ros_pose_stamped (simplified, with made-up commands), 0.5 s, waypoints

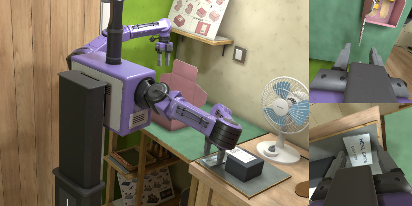R 350 -360 41, 0 0 -100, 27 96 0, 76. L 649 214 270, -5 -14 -99, -99 15 3, 47. Base. Camera -941 -1041 864, 72 58 -38, 66 -75 10
right_pose: {position: {x: 0.3501, y: -0.3604, z: 0.0406}, orientation: {x: -0.138, y: -0.990, z: 0.001, w: 0.001}}
right_gripper: {position: 0.0759}
left_pose: {position: {x: 0.6494, y: 0.2144, z: 0.2703}, orientation: {x: 0.651, y: -0.755, z: 0.036, w: 0.062}}
left_gripper: {position: 0.0472}
base: {forward: 0.0000, left: 0.0000, turn_left: 0.000}

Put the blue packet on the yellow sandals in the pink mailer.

right_pose: {position: {x: 0.3500, y: -0.3609, z: 0.0239}, orientation: {x: -0.138, y: -0.990, z: 0.001, w: 0.000}}
right_gripper: {position: 0.0322}
left_pose: {position: {x: 0.6489, y: 0.2147, z: 0.2705}, orientation: {x: 0.651, y: -0.755, z: 0.036, w: 0.062}}
base: {forward: -0.0001, left: 0.0000, turn_left: 0.000}
